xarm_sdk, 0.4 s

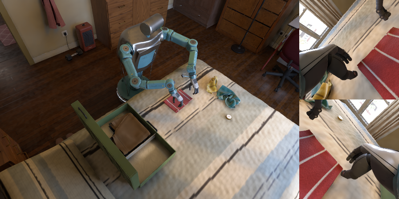R 717 -112 95, 0 0 -100, 98 21 0, 39, tips 15 20 125, 21 74 125, 4 74 125. L 707 107 96, -1 0 -100, -99 14 1, 40, tips 15 -20 124, 21 -74 125, 4 -74 125. Base. Camera 1235 -1018 1409, -42 45 -79, 66 75 7
right.set_servo_cartesian([716.7, -112.0, 94.8, -179.9, 0.2, 102.0])
right.set_gripper_position(346)
right.move_thumb(14.7, 19.6, 124.7)
right.move_index(21.0, 73.7, 125.2)
right.move_middle(4.4, 73.7, 125.3)
left.set_servo_cartesian([707.3, 106.7, 95.5, 179.6, 0.1, -97.9])
left.set_gripper_position(351)
left.move_thumb(15.1, -19.5, 124.3)
left.move_index(21.0, -74.4, 125.1)
left.move_middle(4.3, -74.0, 125.2)
base.move(0.0, 0.0, 0.0)

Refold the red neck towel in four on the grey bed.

right.set_servo_cartesian([716.2, -111.8, 95.7, -179.9, 0.1, 102.3])
right.set_gripper_position(354)
right.move_thumb(14.7, 18.6, 124.7)
right.move_index(21.0, 74.7, 125.2)
right.move_middle(4.4, 74.8, 125.3)
left.set_servo_cartesian([706.7, 108.2, 96.5, 179.7, 0.1, -97.8])
left.set_gripper_position(355)
left.move_thumb(15.1, -19.7, 124.3)
left.move_index(21.0, -74.5, 125.1)
left.move_middle(4.4, -74.1, 125.1)
